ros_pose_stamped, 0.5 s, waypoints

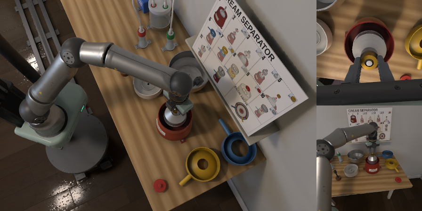R 603 166 991, 0 0 -100, 85 -52 0, 31. Base. Camera 647 -172 1934, -11 33 -94, 95 31 -1
pose: {position: {x: 0.6033, y: 0.1659, z: 0.9911}, orientation: {x: 0.873, y: 0.488, z: 0.000, w: 0.001}}
gripper: {position: 0.0310}
base: {forward: 0.0000, left: 0.0000, turn_left: 0.000}

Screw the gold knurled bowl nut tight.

pose: {position: {x: 0.6042, y: 0.1663, z: 0.9901}, orientation: {x: 0.994, y: 0.111, z: -0.001, w: 0.000}}
gripper: {position: 0.0460}
base: {forward: -0.0001, left: 0.0001, turn_left: 0.000}
